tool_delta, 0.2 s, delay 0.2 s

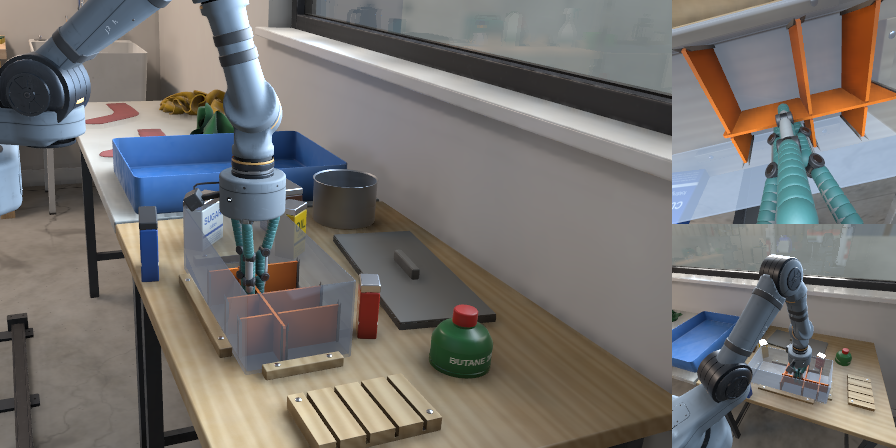R -108 501 1046, 1 100 0, 80 -1 -59, 8. Base. Camera 554, 2 34 94, 100 -5 0

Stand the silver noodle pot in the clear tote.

R500500501500500499525 B500500500
